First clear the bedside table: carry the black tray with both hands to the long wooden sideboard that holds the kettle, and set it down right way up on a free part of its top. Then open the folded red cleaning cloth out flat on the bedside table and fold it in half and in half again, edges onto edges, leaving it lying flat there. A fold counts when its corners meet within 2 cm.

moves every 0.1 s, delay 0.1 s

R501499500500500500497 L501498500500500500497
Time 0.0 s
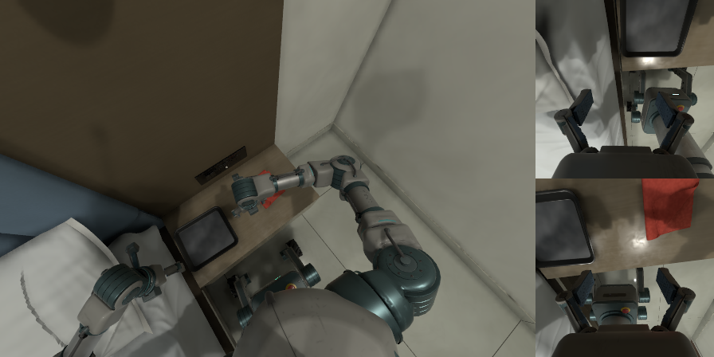C569 R484704296500600501587500550096e562656312 L422679236500600500586500551096e387647168

R499501499 L500502501e499499501
R496504498500500500490 L498508504500500500490e498496501
R490509496500499500500 L495519508e500500502
R484514495500499501489 L493529512500499500489
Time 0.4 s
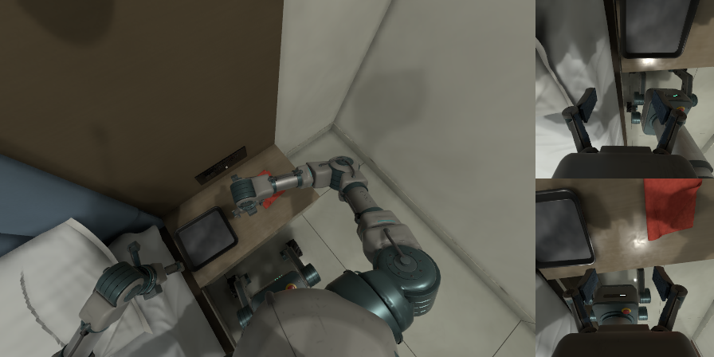C569 R482705295500600501587499550084e560657311 L421682237500600500586500551085e386646168

R480519494500499501500 L492537515
R478521493500499500488 L490542518501499501487
R477521492500499500500 L489542518501499501500
R477522492500498501488 L490543518500499501488
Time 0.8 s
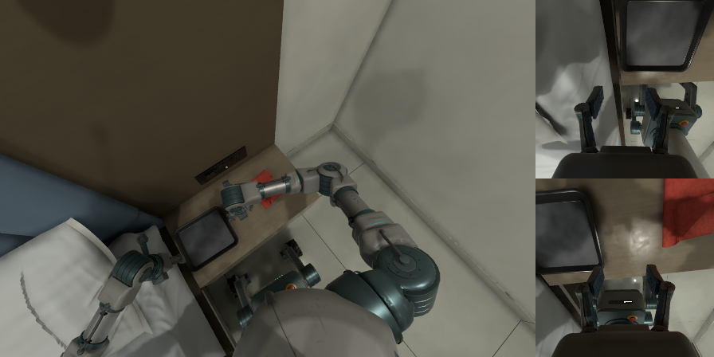C569 R473714292501600500586499551065e552661308 L417700245500600500585500552065e389652169

R477521493 L490543518
R477521493500499501490 L490543519501499500491
R478522493 L490542517
R481523494500499501497 L492541515501499501497
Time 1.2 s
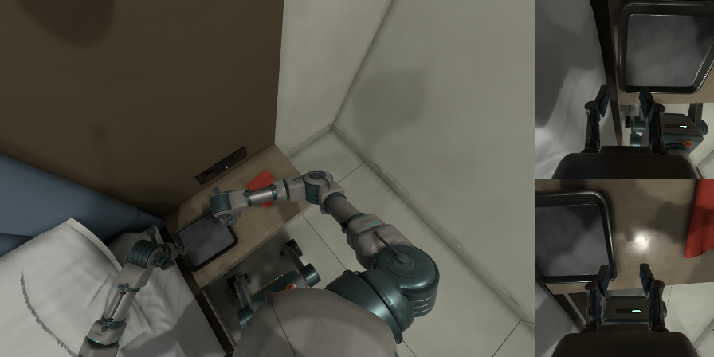C569 R462725290501600500585500553048e542664302 L412720253501600499585500553048e394660174

R486524495 L494537512
R491524497501499501500e488504490 L496532508
R496520498 L499524503
R499513500 L500515501
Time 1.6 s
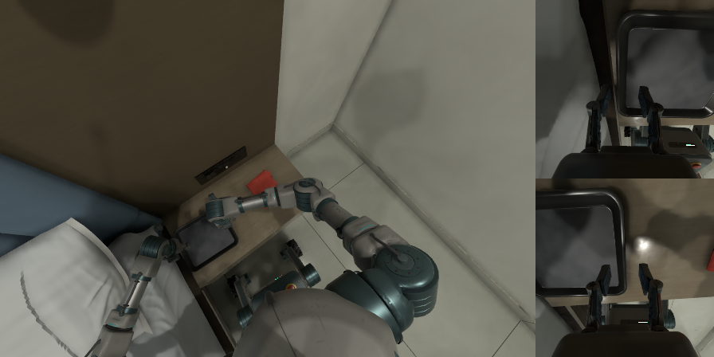C569 R457736288500600500584500554046e535667297 L410736257500600499584500554046e399666179

R501507499 L501507500
hold
L501499499
hold
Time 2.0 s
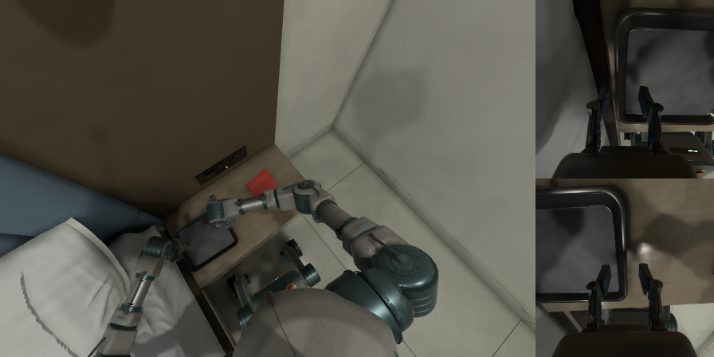C569 R456739288500600500584500554046e535668295 L410739257500600500584500554046e400668180

hold
hold
R501498500
R501497500 L501496500
R501497500
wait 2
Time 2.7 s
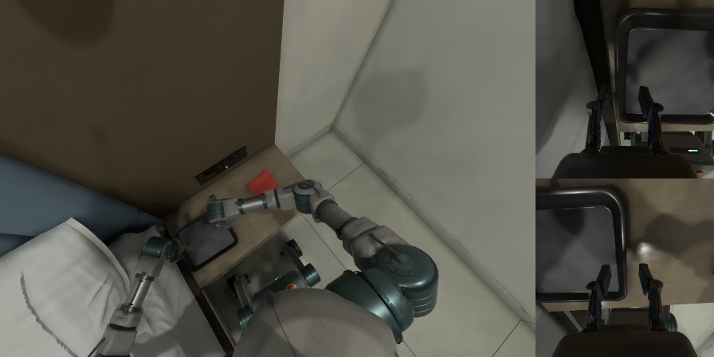C569 R457739288500600500584500554046e535668296 L410739257500600500584500554046e400668179

hold
R500500500 L500500500
R499501501 L499501501
R498502501 L498502501500499500500
R497502501500499500500 L497502500
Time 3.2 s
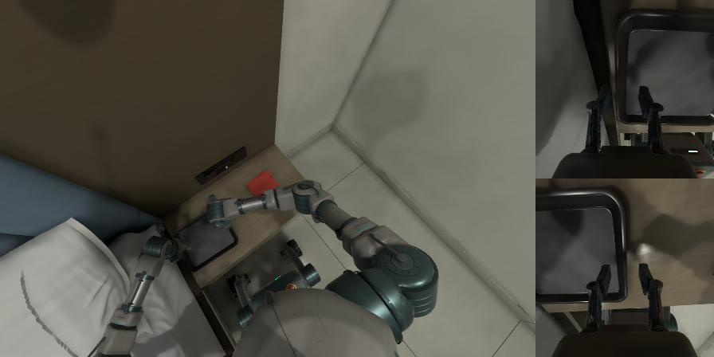C569 R456740288500600500584500554045e534668295 L409740258500600500584500554046e400668180

R498503500 L498502500
R498502501 L498502500
R498502501 L498503501
R498502501 L498503501
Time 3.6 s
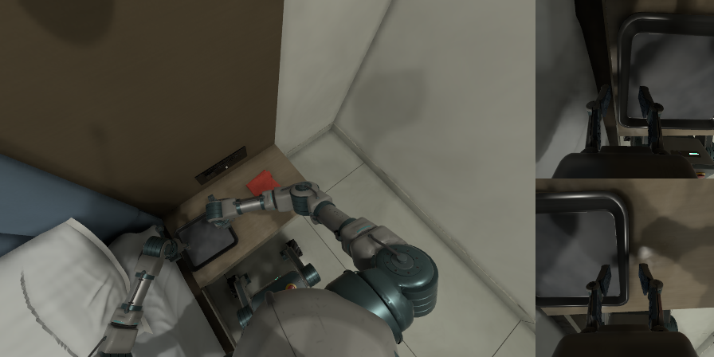C569 R455742289500600500584500555046e533668294 L408742258500600500584500555046e400669180

R500503500 L500502500
R501503500 L501502499
R501504500 L501503499
R500504499 L500504500e500500504
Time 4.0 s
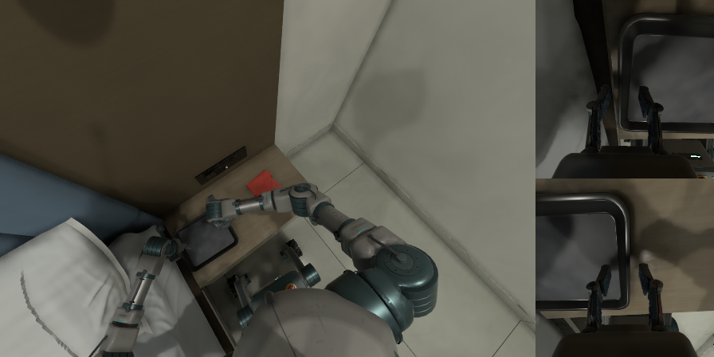C569 R454744289500600500584500555046e532669293 L407744258500600500584500555046e401669181

R501503499 L500504500
R501503500 L500503500
R501504500 L501503499
R500503499 L501503500
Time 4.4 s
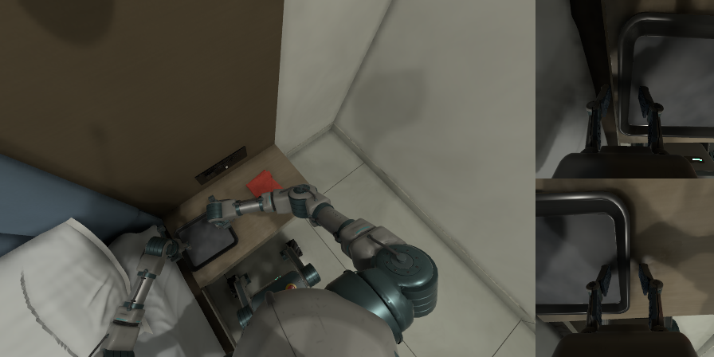C569 R454746289500600500584500555046e531669292 L407746258500600500584500555046e401669181

R500503499 L501503500
R501498500 L500498499
L500497499
hold
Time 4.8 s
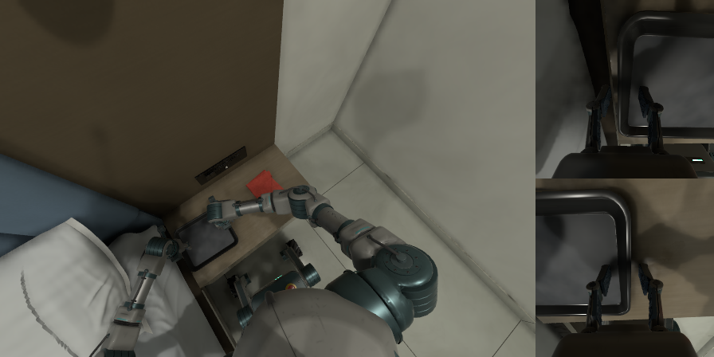C569 R454747289500600500584500555045e531670292 L407746258500600500584500555046e401670181

hold
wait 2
R501497499499500500484 L501498500500499500484
R501496499499500500473 L501497500500499500473
R501496500
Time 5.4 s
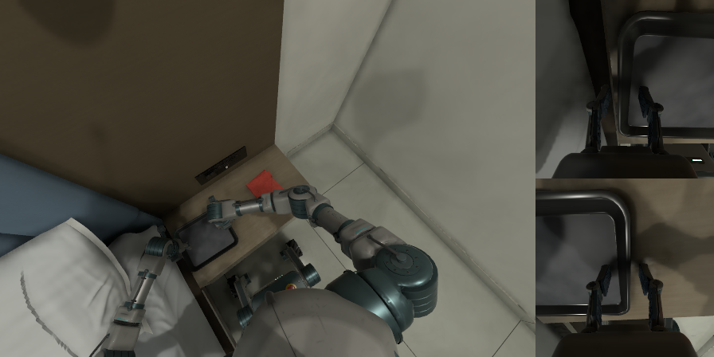C569 R454746289500600500584500555045e531670292 L407746258500600500583500555046e401670181

R501497500500500500473 L500497499500500501471
hold
hold
hold
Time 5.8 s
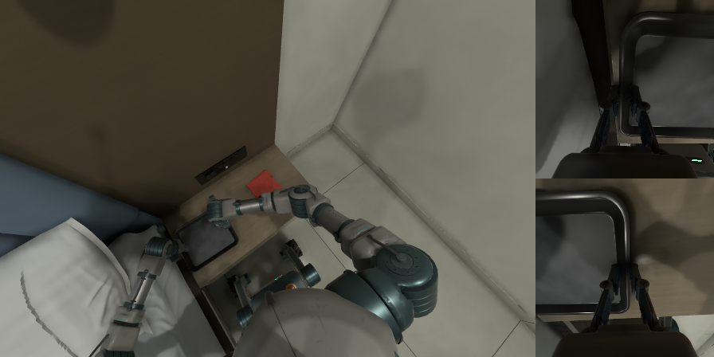C569 R455746289500600499584500555015e532670292 L407746258500600500583500556017e401669181

hold
hold
R499495498 L502495501
R500490498 L502490501
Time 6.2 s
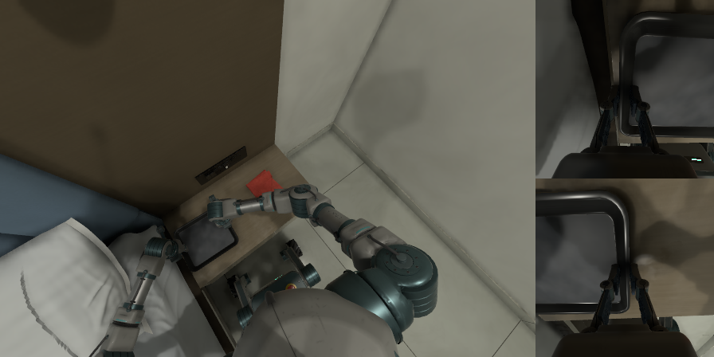C569 R455746289500600499584501555015e532670292 L407746258500600500583499556016e401669181

R501482499501499500500 L504482502
R503474500 L506474503
R506465502 L509465505
R510457504 L512457507
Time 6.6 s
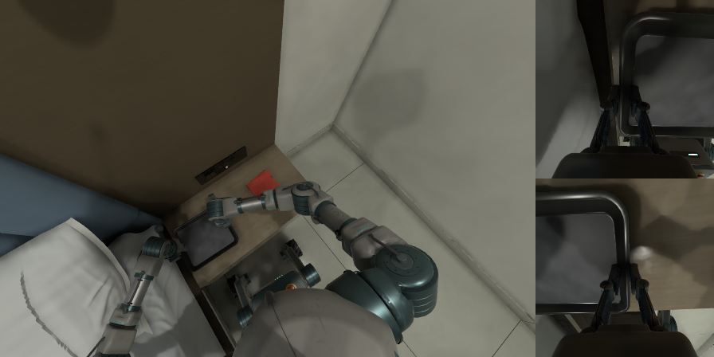C569 R455739290499600500584501555015e534668295 L408739258500600501583500555016e400668180

R514453506500500499500e511484519 L516453510499501500500
R517450508e513482521 L519450512
R520450510500500499500e515483519 L522450513
R522450510e516483518 L524450514500501500500
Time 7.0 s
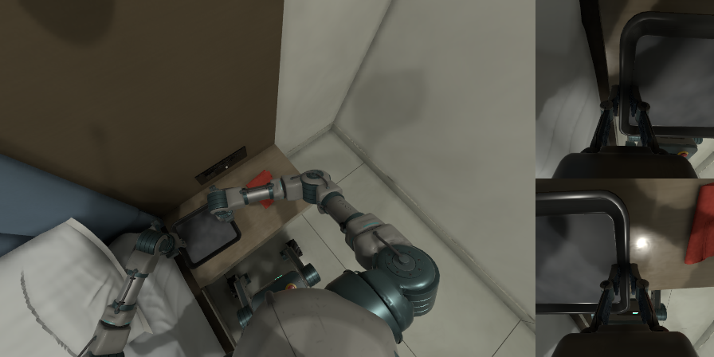C569 R461720293499600500584501554015e541662304 L414720262500600501584500555016e397664183

R523449511500501499500e515481517 L524449515e498492530
R524449510e514481516 L525449515499502501500e493482535
R524449511e514473519 L525449515e489472538
R523449511500500498500e514464521 L524449515e488465538
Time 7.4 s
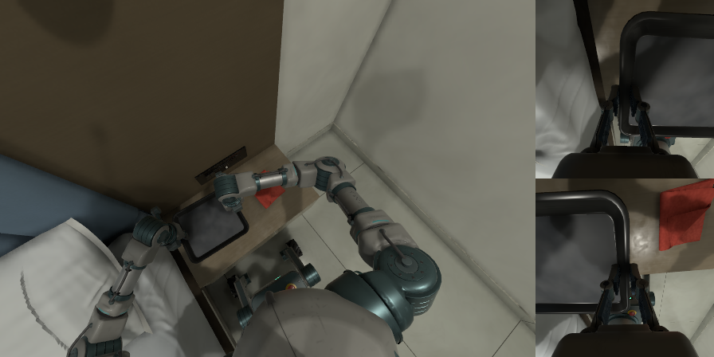C569 R471699298499600500585501553015e550655311 L423699267500600501585500553016e395660194

R522449510500501498500e513455522 L523449514500501500500e490461537
R521448509e514450520 L522448513500501500500e491457536
R518447508e512449516 L519446511e493452533
R515446506e508451512 L515445509499501501500e494448529
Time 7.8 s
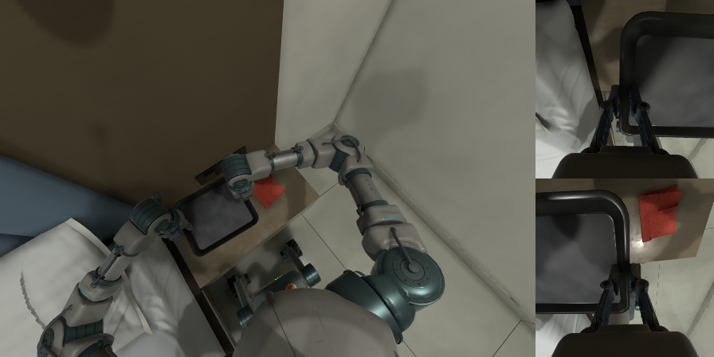C569 R481677302499600500586501551015e558636320 L432678273500600501585499552016e389643208

R512444504500500499500e506450509 L512444507e496445524
R509444503e504450505 L510444506e498443518
R508442503500500498500e503452502 L509442506e501440514
R509443502e503455499 L509443505e505441511
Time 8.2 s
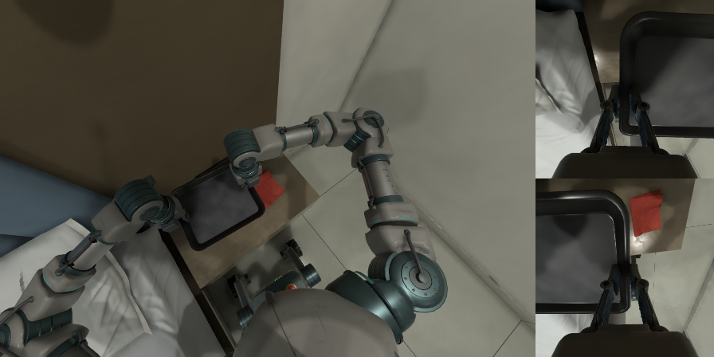C569 R486654305499600500586501551015e563614324 L438655276500600501586499551016e387619217

R508446502e504457496 L508446505e507445508
R507450502e505457494 L507449505e510452507
R506462501e503469494 L506461503e509464505
R504475500e499484497 L504475502500499501500e507477502
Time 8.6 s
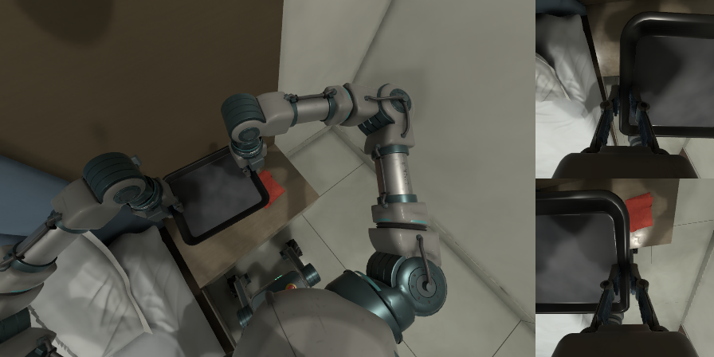C569 R490632307499600499587501550015e566595323 L441632278501600500587499550016e389596220

R502487500 L502487501
hold
R500498498
hold
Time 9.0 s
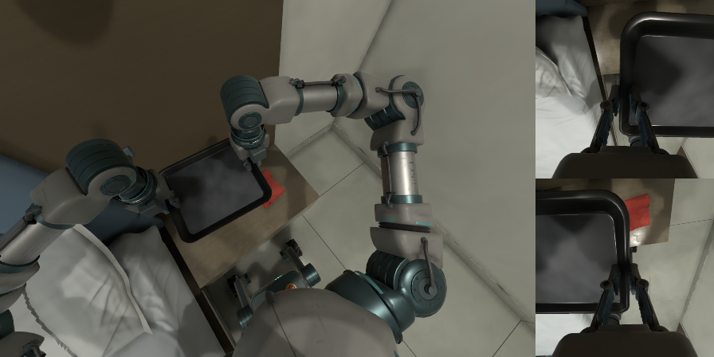C569 R491625307499600499587501550015e567591322 L442626279501600500587499550016e391590219

hold
B497498501
B491496504
B485492506
B478489508
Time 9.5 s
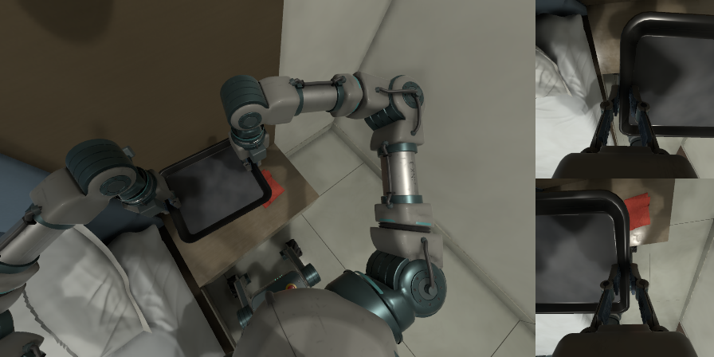C569 R491626307500600499587501550015e568591321 L442626278501600500587499550016e391590219

B472486511
B466483513
B462480515
B457477517
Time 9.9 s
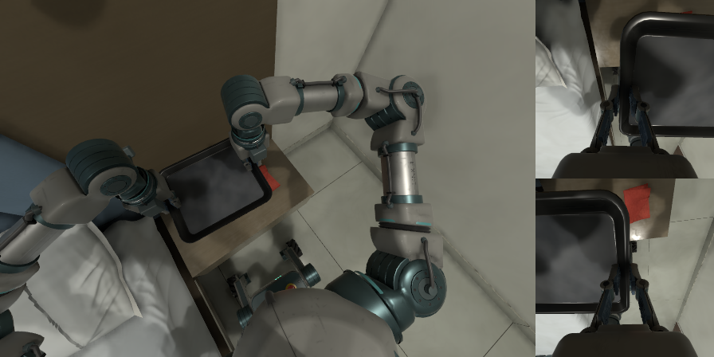C569 R491625307499600499587501550015e568591322 L442626279501600500587499550016e392590220

B452475519
B448473521
B445472522
B442470523
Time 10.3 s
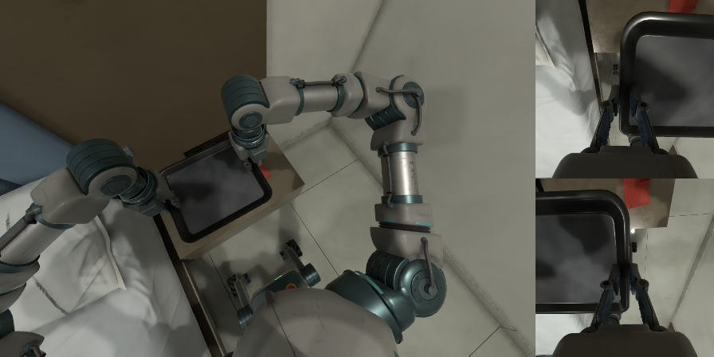C569 R491625307499600499587501550015e568591322 L442626279501600500587499550016e391590220

B440469524
B439468524
B438467524
B437467525
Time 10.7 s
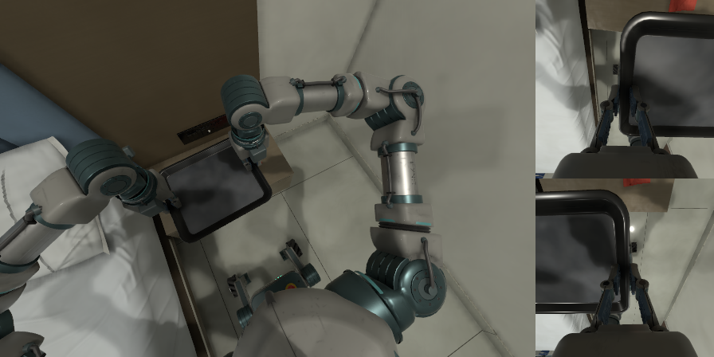C569 R491625307499600499587501550015e567591322 L442626279501600501587499550016e391590220

B437467525
B438468525
B439468524
B442469523
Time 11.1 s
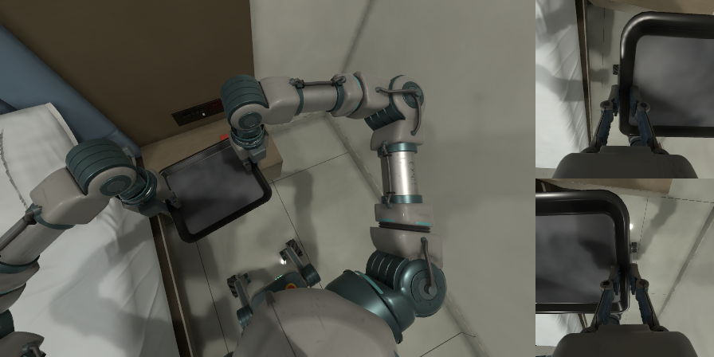C569 R491625307499600499587501550015e567591322 L442626279501600501587499550016e391590220

B445471522
B448473521
B452475519
B456477517
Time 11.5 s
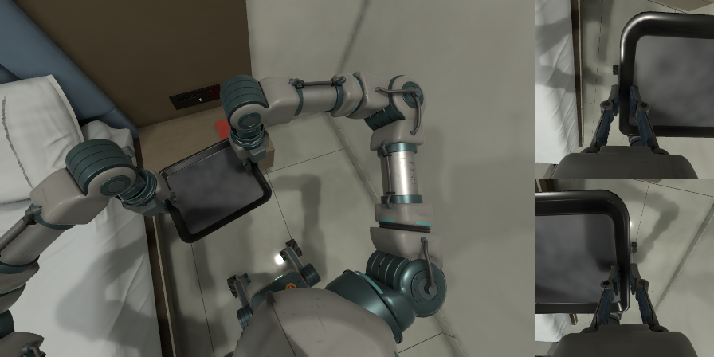C569 R490625307499600499587501550015e566591322 L442626279501600501587499550016e390590220

B461480515
B466483514
B472486512
B478489509
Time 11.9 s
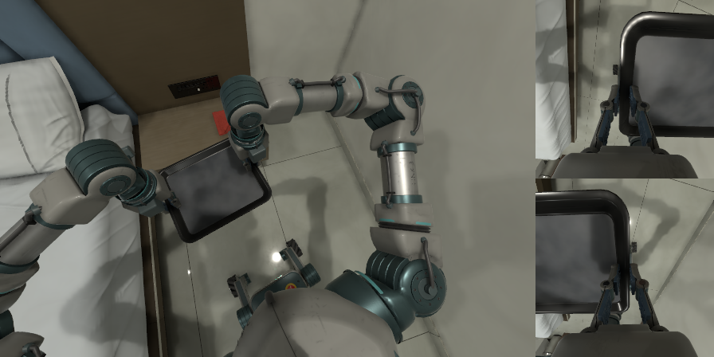C569 R490625307499600499587501550015e566591322 L441626279501600501587499550016e390590219

B484492506
B490495504
B495498502
B496501502
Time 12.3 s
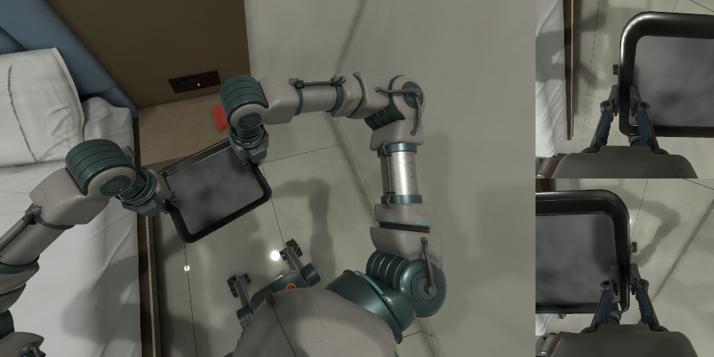C569 R490625307499600499587501550015e566591322 L441626279501600501587499550016e390590219

B494506506
B488510511
B482514515
B477518520
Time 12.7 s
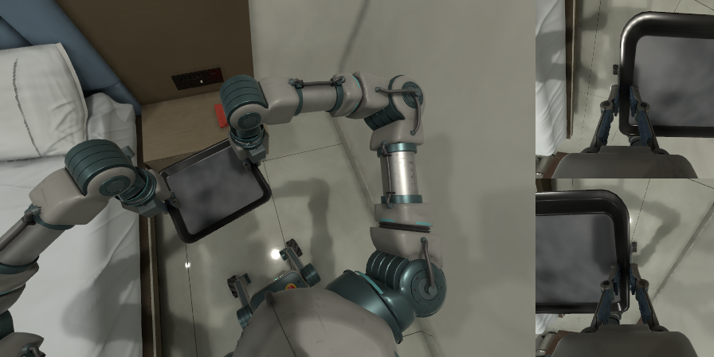C569 R490626306499600499587501550015e565591320 L441626278501600500587499550016e389590218

B473522524
B468525528
B464528532
B460531536
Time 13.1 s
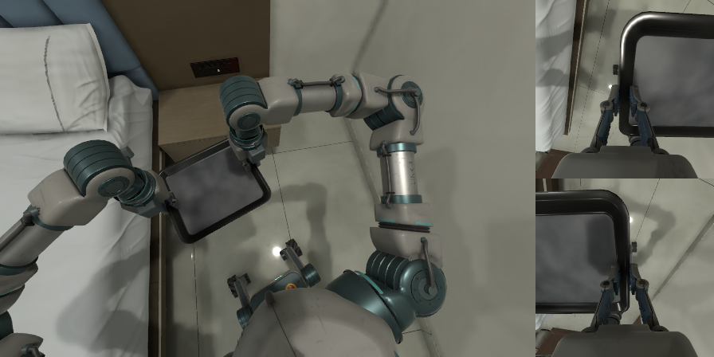C569 R490625306499600499587501550015e566591321 L441626278501600500587499550016e390590218

B456534539
L500498499 B452536541
B450538543
B448539545
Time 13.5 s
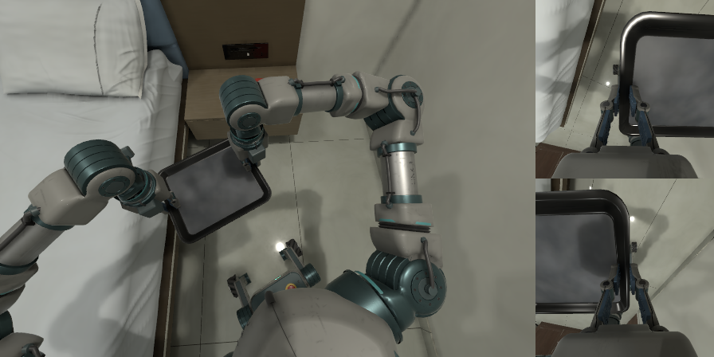C569 R490625307499600499587501550015e566591321 L441626278501600500587499550016e390590218

B446541547
B444542549
B443542549
B442543550
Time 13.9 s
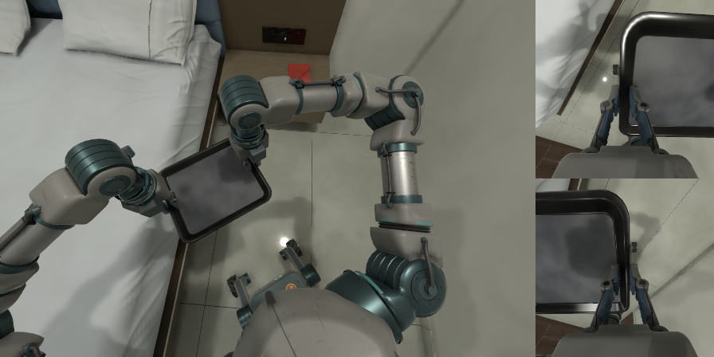C569 R491625307499600499587501550015e567591322 L442626279501600500587499550016e390590219

B443543550
B443543550
B444541548
B446540546
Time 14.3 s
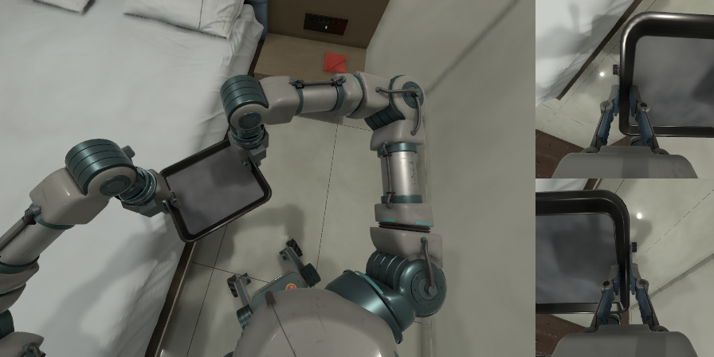C569 R491625307499600499587501550015e567591322 L442626279501600501587499550016e391590219

B448539546
B451537543
B453535541
B457533538
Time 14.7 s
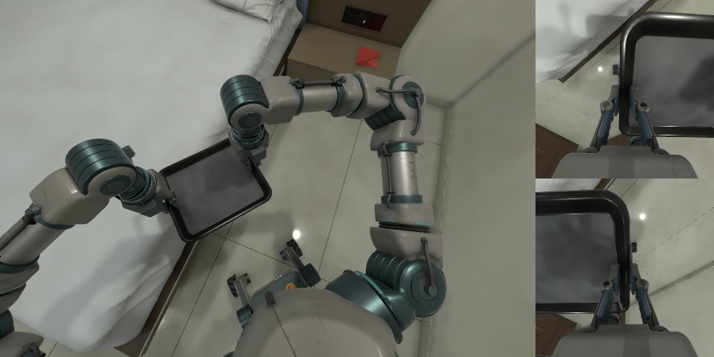C569 R491625307499600499587501550015e568591322 L442626279501600501587499550016e391590220

B461531535
B465528531
B468524527
B473520523
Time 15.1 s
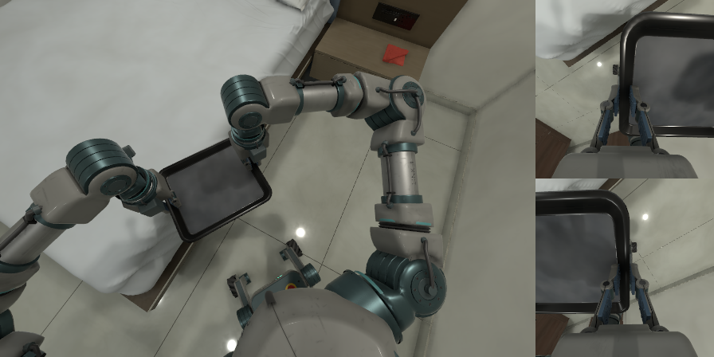C569 R491625307499600499587501550015e568591322 L442626279501600501587499550016e391590220

B479517519
B484513515
B489509510
B494505505
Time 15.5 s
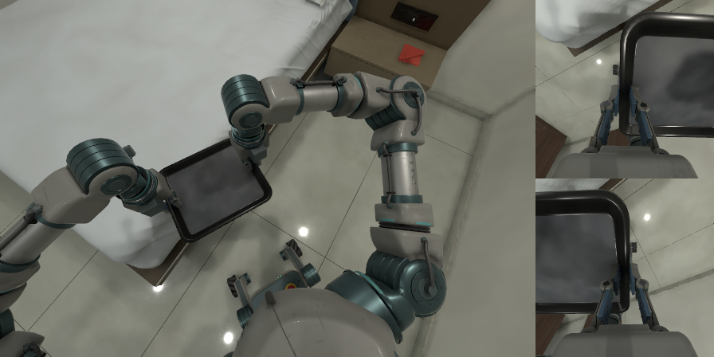C569 R491625308499600499587501550015e568591323 L442626279501600501587499550016e392590221

B499503503
B501505504
B503511508
B504519514
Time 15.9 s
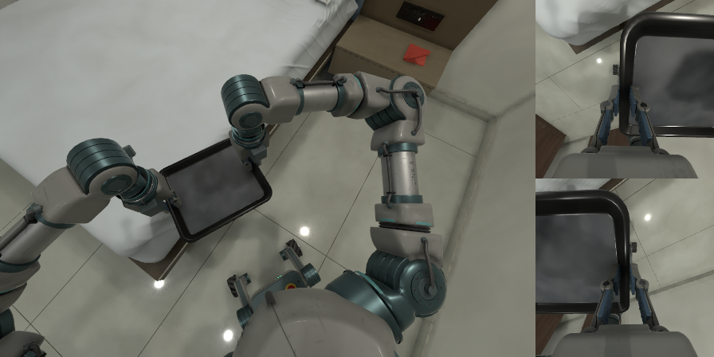C569 R491626307499600499587501550015e567591322 L442626279501600500587499550016e390590219

B505527520
B506534524
B507539528
B508543533
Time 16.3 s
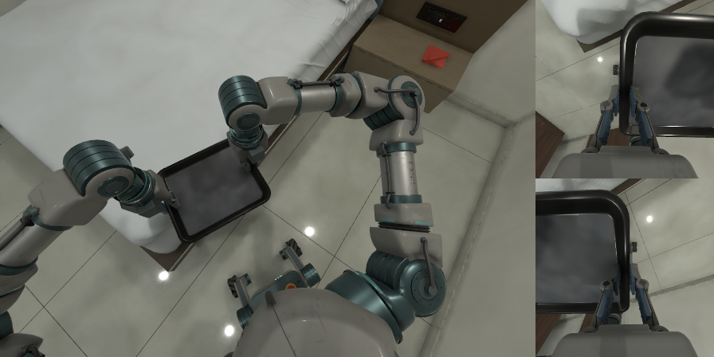C569 R489625306499600499587502550015e564591321 L440626278501600500587499550016e388590217

B508548537
B509553540
B509557543
B510561547
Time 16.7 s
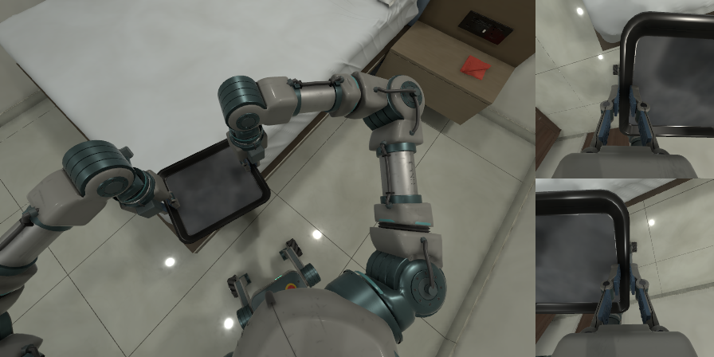C569 R489625306499600499587501550015e564591321 L440626278501600500587499550016e389590218

B510565549
B511568551
B511569552
B511570553
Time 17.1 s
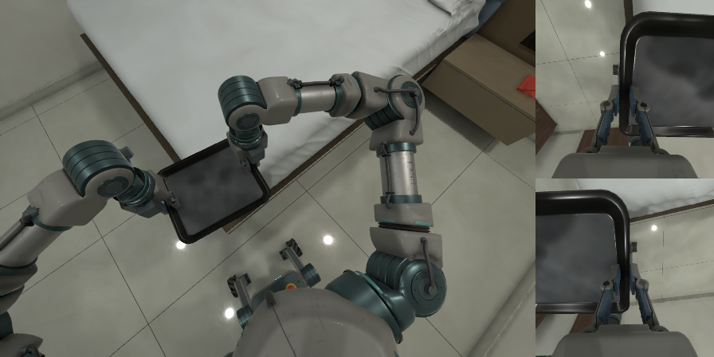C569 R490625306499600499587501550015e565591321 L441626278501600500587499550016e389590218

B510570553
B510570553
B511569552
B511568551
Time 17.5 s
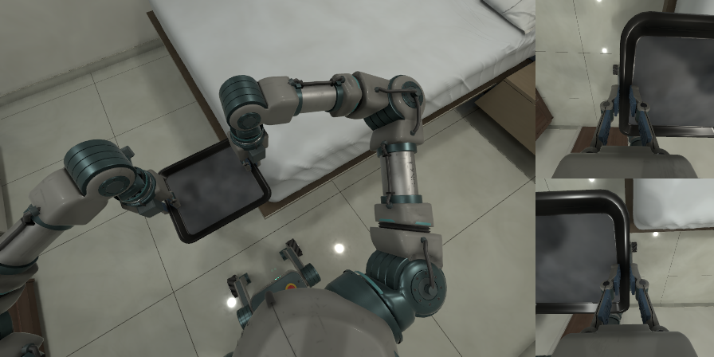C569 R490625307499600499587501550015e566591321 L441626278501600500587499550016e390590219

B510566550
B510562548
B510558545
B509555542
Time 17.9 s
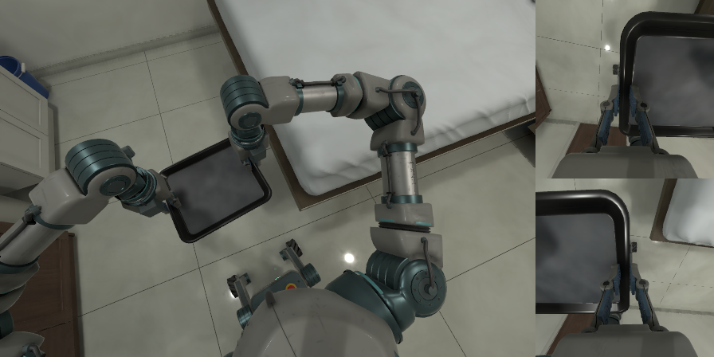C569 R491625307500600499587501550015e567591322 L442626279501600501587499550016e391590219

B508550538
B508546534
B507540530
B506534526
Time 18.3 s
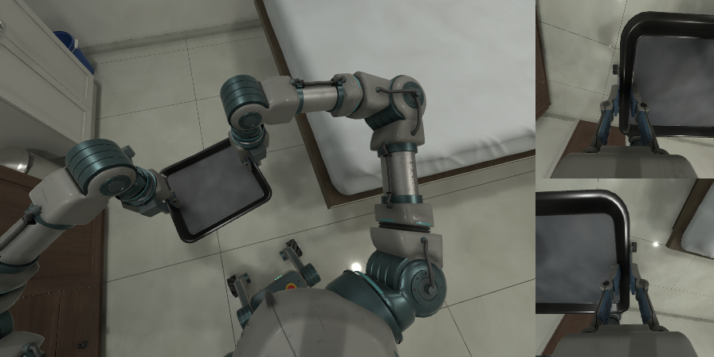C569 R491625307500600499587501550015e568591322 L442626279501600501587498550016e392590220

B505528522
B504521516
B503514511
B501508506
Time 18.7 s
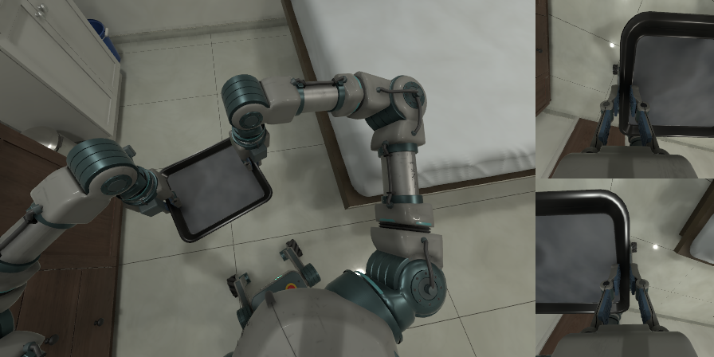C569 R492625308500600499587501550015e569591323 L443626279501600501587498550016e393590221

B501502504
B506497507
B513493516
B520490525
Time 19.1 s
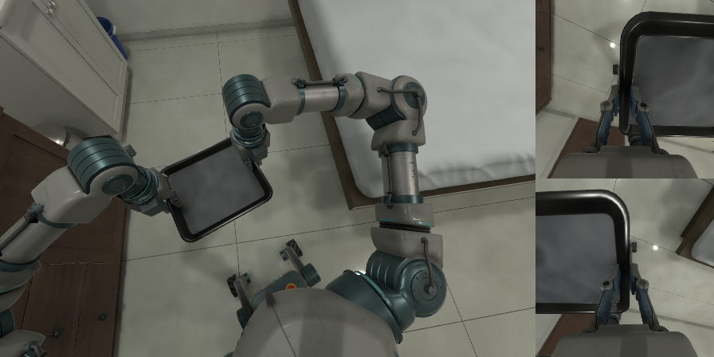C569 R491625308499600500587501550015e568591323 L442626280501600501587499550016e392590221

B528486534
B534483542
B540481549
B546478556
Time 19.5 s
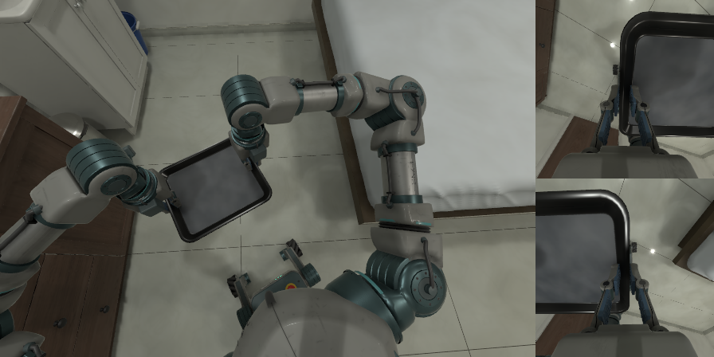C569 R491625307499600499587501550015e567591322 L442626279501600501587499550016e391590220

B550476562
B554475568
B558474572
B562472576
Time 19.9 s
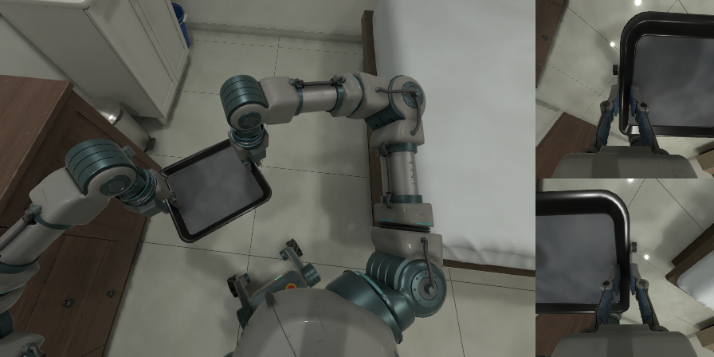C569 R490626307499600499587501550015e566591322 L441626279501600501587499550016e390590219

B563472577
B564471578
B562472577
B562472578
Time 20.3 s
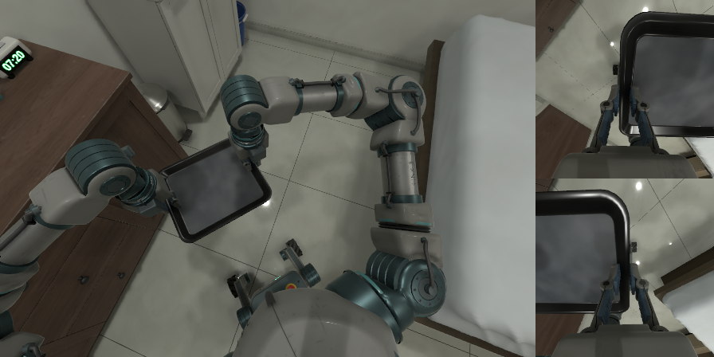C569 R490626307499600499587501550015e566591321 L441626278501600500587499550016e390590219

B560473575
B559473572
B555475567
B550477561
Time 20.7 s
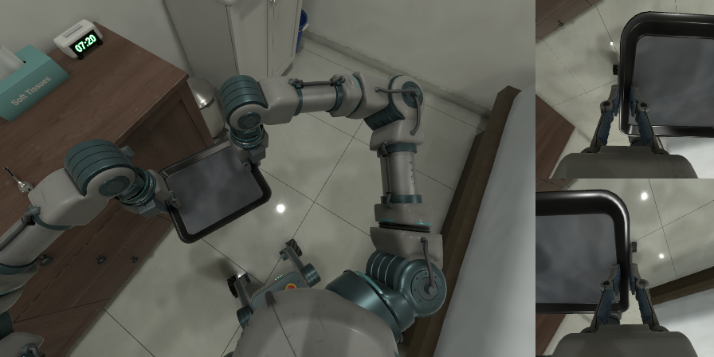C569 R490625307499600499587501550015e566591321 L441626278501600501587499550016e390590219

B544479556
B539481549
B533483541
B526487533
